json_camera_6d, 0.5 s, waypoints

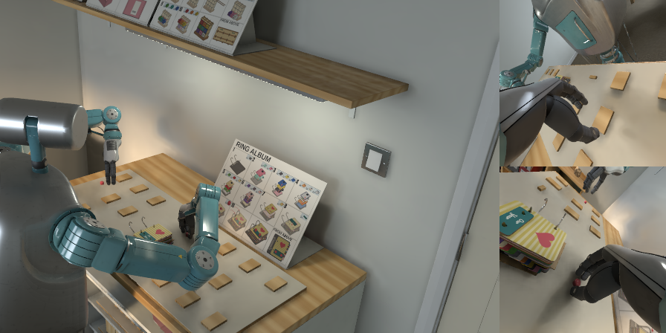R -207 219 1727, -8 89 45, -49 -43 76, 23, tips 15 28 125, 23 66 125, 6 66 125. L -507 39 1878, -8 89 44, -28 -44 85, 51, tips 15 -13 125, 24 -78 125, 7 -80 125. Base. Camera 1005, 8 -89 -44
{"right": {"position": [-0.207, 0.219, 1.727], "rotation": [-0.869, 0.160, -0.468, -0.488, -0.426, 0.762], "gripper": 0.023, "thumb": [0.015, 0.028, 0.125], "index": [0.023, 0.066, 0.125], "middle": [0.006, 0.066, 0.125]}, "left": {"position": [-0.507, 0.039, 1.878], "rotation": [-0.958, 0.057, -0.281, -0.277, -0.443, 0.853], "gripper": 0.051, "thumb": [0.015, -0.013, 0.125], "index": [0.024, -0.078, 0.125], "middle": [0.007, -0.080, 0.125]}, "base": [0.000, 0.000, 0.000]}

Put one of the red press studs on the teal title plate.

{"right": {"position": [-0.207, 0.219, 1.727], "rotation": [-0.869, 0.160, -0.468, -0.488, -0.426, 0.762], "gripper": 0.023, "thumb": [0.015, 0.028, 0.125], "index": [0.023, 0.065, 0.126], "middle": [0.006, 0.066, 0.125]}, "left": {"position": [-0.564, 0.028, 1.969], "rotation": [-0.898, 0.126, -0.422, -0.432, -0.435, 0.790], "gripper": 0.025, "thumb": [0.015, -0.025, 0.125], "index": [0.024, -0.065, 0.126], "middle": [0.007, -0.066, 0.125]}, "base": [0.000, 0.000, 0.000]}
